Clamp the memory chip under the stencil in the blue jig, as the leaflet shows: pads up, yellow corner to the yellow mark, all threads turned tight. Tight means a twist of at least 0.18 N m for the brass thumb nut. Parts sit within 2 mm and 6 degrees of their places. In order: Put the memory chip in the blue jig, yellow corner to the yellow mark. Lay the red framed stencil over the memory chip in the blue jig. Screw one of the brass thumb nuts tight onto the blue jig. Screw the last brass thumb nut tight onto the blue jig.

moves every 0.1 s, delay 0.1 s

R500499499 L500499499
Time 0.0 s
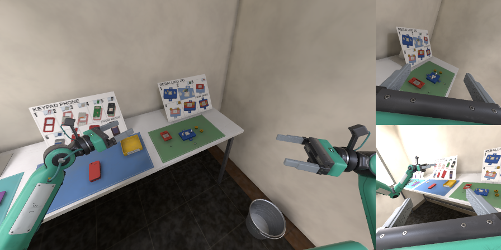C539 R571583321406507533533510594110e624637231 L432591359563508577577487438110e370636243

R500496499 L500496499
R500490499e501491501 L500490499e500491501
R500481498e500482501 L500481499e500482500
R499475498e501477501 L500475498e500477501
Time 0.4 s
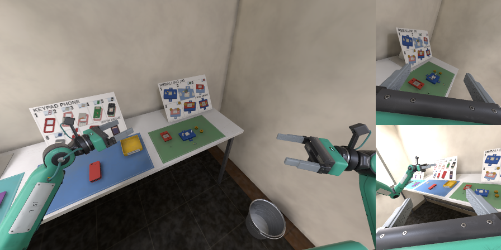C539 R571582321406507533533510594110e624638231 L432591359563508577577486438110e370637243

R499474498e502477502 L500474498e500478502
R500476499e502478502 L499476499e500478502
R500480499e499480500 L499480499e501480500
R500488499e497484497 L500488499e501484497
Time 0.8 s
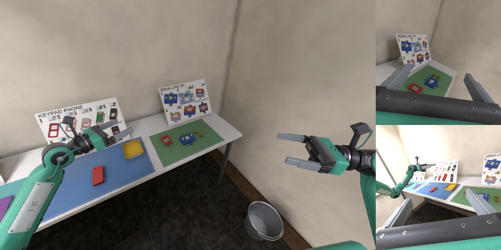C539 R571581321406507533533510594110e625638232 L432590359563508577577487438110e370636244

hold
hold
hold
hold
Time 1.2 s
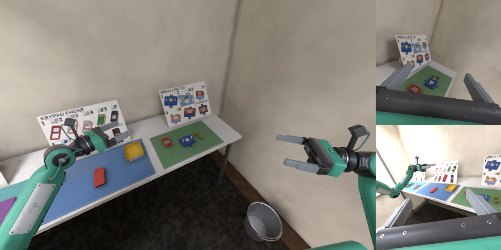C539 R571583321406507533533510594110e624637231 L432591359563508577577486438110e370636243

hold
B501502501
B506509505
B512519510
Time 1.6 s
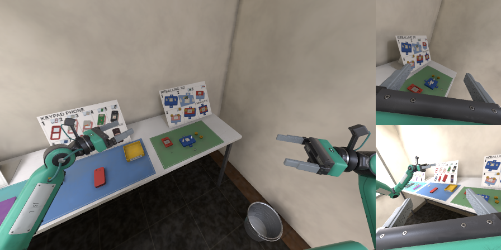C539 R571583321406507533533510594110e623637231 L432591359563508577577487438110e370636243

B518529515
B524539520
B529546524
B532552527
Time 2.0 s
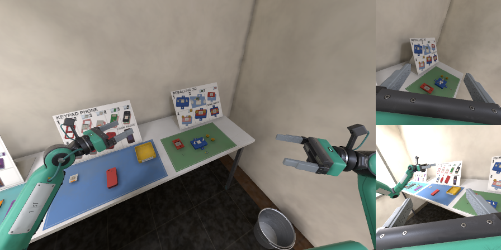C539 R570583322406507533533510594110e626637229 L432591360563508577577486438110e372636243

B533555529
B534557530
B534556529
B533554528
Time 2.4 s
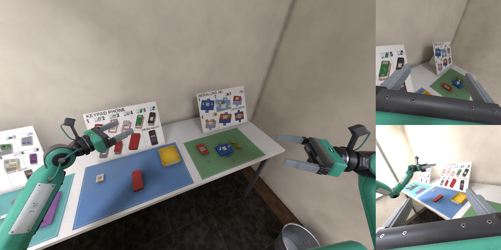C539 R571583321406507533533510594110e627637228 L432591359563508577577486438110e374636243

B531550526
L501498498 B527544523
B522536519
B517527515
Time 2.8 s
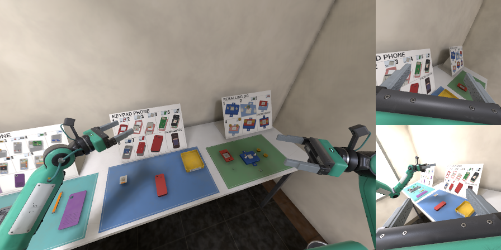C539 R571582321406507533533510594110e627637228 L433592359563508577577486438110e374636242

B511517509
hold
hold
hold
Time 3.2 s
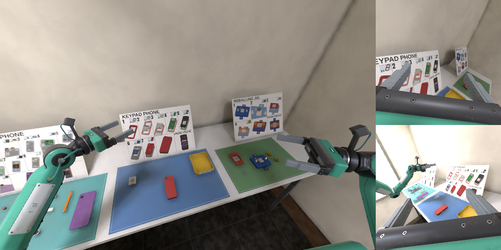C539 R571582321406507533533510594110e625637230 L433591359563508577577486438110e371636242

hold
hold
hold
hold
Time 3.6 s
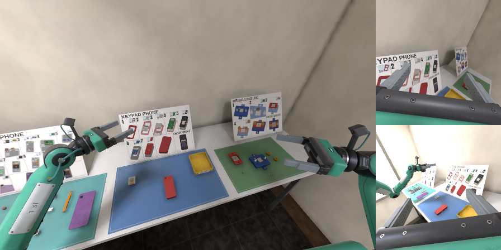C539 R571583321406507533533510594110e624637231 L432591359563508577577486438110e370636243

hold
R510512501499504495460
R521527505498508490460
R529538508496511486460
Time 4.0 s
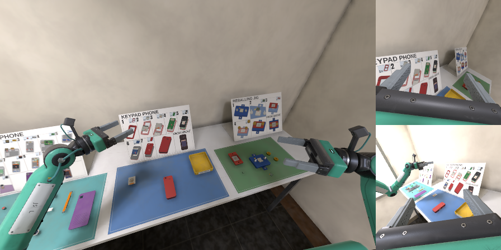C539 R574586322408512536537509592089e624637230 L432591359563508577577486438110e370636243

R533543509495513483460
R535546509494513482471
R536546509493514483500
R535544509492514484500e503492485
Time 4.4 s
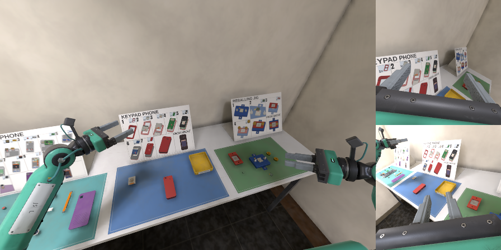C539 R588605326421535550555505583030e626633220 L432591359563508577577486438110e370636243

R533543509492514484500
R528537508492512487500
R521528505494509490500
R512515502497505494500
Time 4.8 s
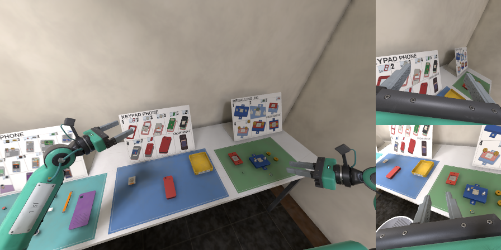C539 R601622331440555558570501571030e627630215 L432591359563508577577486438110e370636243

hold
hold
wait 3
R499498498
hold
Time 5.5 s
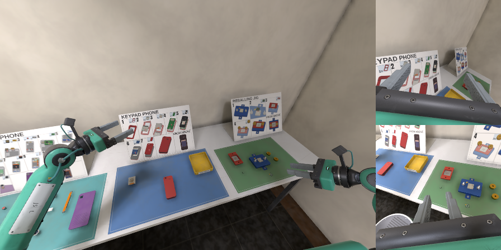C539 R603624331444558559572500569030e628629214 L432591359563508577577486438110e370636243

hold
hold
R504513510499502499500
R508528521498503499500
R512539529498503499500
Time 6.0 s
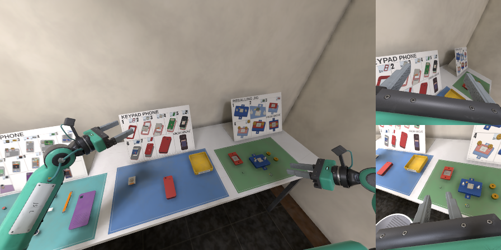C539 R603626332445559559573500569030e628629215 L432591359563508577577486438110e370636243

R514544532498503498500
R515547534498504497500
R514548533498504497500
R513546530499504498500
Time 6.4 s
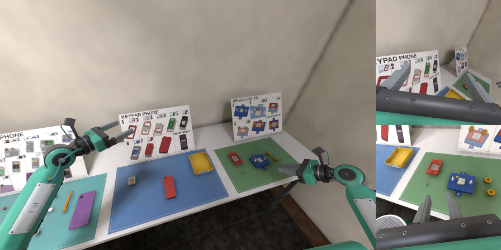C539 R609645346449562559576501565030e628632223 L432591359563508577577486438110e370636243

R511543525499504498500
R506535514
R502526505
R500514500
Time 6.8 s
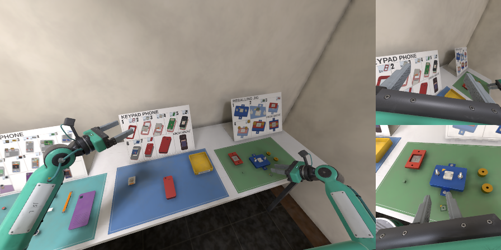C539 R613663357453564560579500562030e625636232 L432591359563508577577486438110e370636243

hold
hold
hold
R500500499500501500492
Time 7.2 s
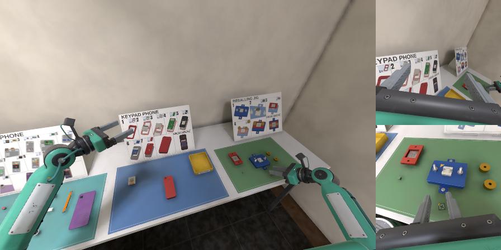C539 R613667357453564560579500562030e624637232 L432591359563508577577486438110e370636243

R501502499500502500500
R502504499500503500500
R502504499500504500500
R501505499
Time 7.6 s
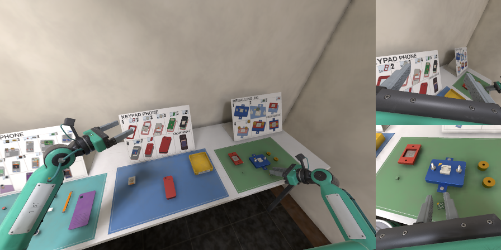C539 R614668357455564562581500559022e624637232 L432591359563508577577486438110e370636243

R500505499
R499505499
R499505499
R500504499
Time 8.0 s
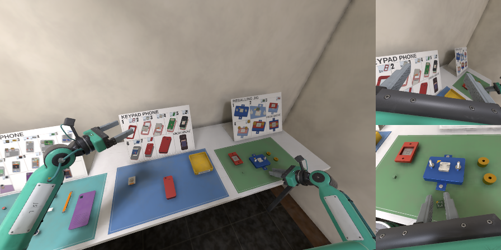C539 R614671357456564562582500558022e622638231 L432591359563508577577486438110e370636243

R500504499
R499504499
R499503499
R500502499
